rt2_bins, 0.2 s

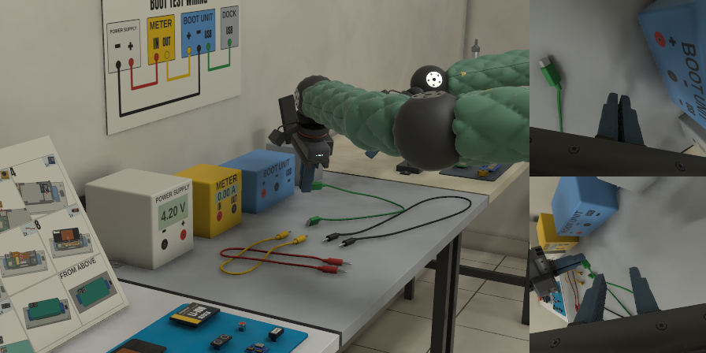R 747 -544 871, 59 49 -64, -21 -68 -71, 31. L 864 -372 824, 13 -25 -96, 46 -84 28, 3. Base. Camera 587 1404 1349, 19 -94 -27, -98 -20 1

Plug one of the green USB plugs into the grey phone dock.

0 131 135 130 128 128 128 184 121 103 130 99 113 76 254 128 128 128
